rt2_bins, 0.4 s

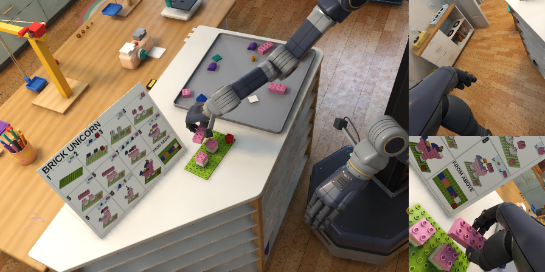R 610 -274 92, -13 -12 -98, 63 -78 1, 26, tips 15 28 124, 23 69 125, 6 69 125, -10 42 56, -22 42 51. L 517 231 235, 0 0 -100, -100 0 0, 96, tips 15 12 123, 21 -106 124, 4 -106 125, -13 -107 122, -28 -104 102. Base. Camera 909 553 1139, -22 -59 -78, -86 49 -14

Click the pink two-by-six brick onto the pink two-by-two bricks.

0 141 164 120 128 128 96 224 128 128 128 128 128 128 128 128 128 128 128 128 128 128 128 128 129 128 128 128 128 0 128 128 128 128 128 128 128 128 128 128 128 128 128 128 128 128 128 128
